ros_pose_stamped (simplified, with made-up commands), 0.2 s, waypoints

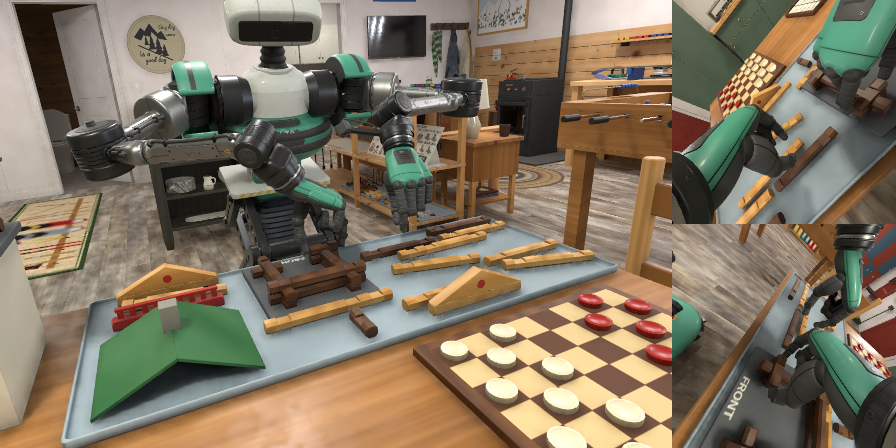R 522 -65 55, -1 0 -100, 1 100 0, 37, tips 15 12 124, 15 81 125, 6 45 63, -10 43 56, -22 42 51. L 547 83 76, 0 0 -100, -96 27 0, 13, tips 15 -27 124, 15 -67 125, 7 -43 74, -10 -40 66, -21 -40 59. Base. Camera 1216 -326 340, -88 36 -32, 40 91 -6
right_pose: {position: {x: 0.5223, y: -0.0651, z: 0.0546}, orientation: {x: -0.007, y: -1.000, z: -0.001, w: 0.003}}
right_gripper: {position: 0.0367}
right_thumb: {thumb_x: 0.0147, thumb_y: 0.0115, thumb_z: 0.1241}
right_index: {index_x: 0.0146, index_y: 0.0813, index_z: 0.1253}
right_middle: {middle_x: 0.0064, middle_y: 0.0450, middle_z: 0.0626}
right_ring: {ring_x: -0.0100, ring_y: 0.0428, ring_z: 0.0560}
right_little: {little_x: -0.0218, little_y: 0.0421, little_z: 0.0509}
left_pose: {position: {x: 0.5467, y: 0.0827, z: 0.0756}, orientation: {x: 0.604, y: -0.797, z: 0.000, w: 0.001}}
left_gripper: {position: 0.0126}
left_thumb: {thumb_x: 0.0155, thumb_y: -0.0273, thumb_z: 0.1244}
left_index: {index_x: 0.0152, index_y: -0.0668, index_z: 0.1253}
left_middle: {middle_x: 0.0066, middle_y: -0.0430, middle_z: 0.0739}
left_ring: {ring_x: -0.0099, ring_y: -0.0402, ring_z: 0.0657}
left_little: {little_x: -0.0212, little_y: -0.0395, little_z: 0.0592}
base: {forward: 0.0000, left: 0.0000, turn_left: 0.000}

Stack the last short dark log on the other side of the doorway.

right_pose: {position: {x: 0.5411, y: -0.0683, z: 0.0626}, orientation: {x: -0.078, y: -0.997, z: -0.002, w: 0.003}}
right_gripper: {position: 0.0414}
right_thumb: {thumb_x: 0.0148, thumb_y: 0.0087, thumb_z: 0.1241}
right_index: {index_x: 0.0146, index_y: 0.0842, index_z: 0.1253}
right_middle: {middle_x: 0.0064, middle_y: 0.0440, middle_z: 0.0676}
right_ring: {ring_x: -0.0099, ring_y: 0.0423, ring_z: 0.0595}
right_little: {little_x: -0.0213, little_y: 0.0406, little_z: 0.0529}
left_pose: {position: {x: 0.5338, y: 0.0704, z: 0.0539}, orientation: {x: 0.675, y: -0.738, z: 0.000, w: 0.001}}
left_gripper: {position: 0.0125}
left_thumb: {thumb_x: 0.0155, thumb_y: -0.0274, thumb_z: 0.1244}
left_index: {index_x: 0.0153, index_y: -0.0666, index_z: 0.1252}
left_middle: {middle_x: 0.0066, middle_y: -0.0434, middle_z: 0.0733}
left_ring: {ring_x: -0.0100, ring_y: -0.0401, ring_z: 0.0655}
left_little: {little_x: -0.0209, little_y: -0.0396, little_z: 0.0593}
base: {forward: 0.0001, left: -0.0001, turn_left: 0.000}
